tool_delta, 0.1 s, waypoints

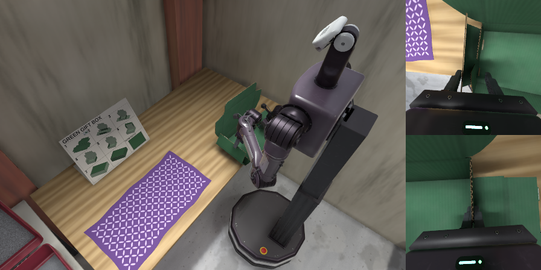R 390 1275 1131, -30 91 28, 69 0 73, 4. L 218 1163 902, -25 96 -9, 68 24 69, 55. Base. Camera 2073, 1 77 64, 100 -1 0

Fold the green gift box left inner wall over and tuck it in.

R493502508501499500501 L501498498493506499499 B500501500
